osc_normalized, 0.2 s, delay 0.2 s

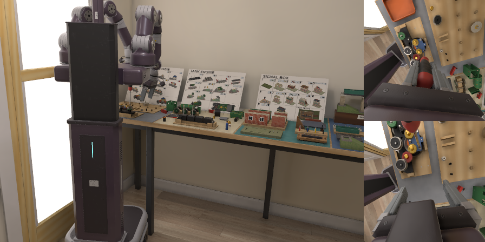R 367 -145 113, 9 29 -95, 96 -30 0, 94. L 405 -35 200, -1 0 -100, 69 -73 -1, 30. Base. Camera -1618 -545 507, 96 8 -26, 9 -100 3

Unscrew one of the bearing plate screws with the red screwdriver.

[0.000, 0.000, 0.000, 0.000, 0.000, 0.000, -1.00, 0.011, 0.006, -0.001, 0.004, -0.011, 0.706, 0.56, 0.000, 0.000, 0.000]
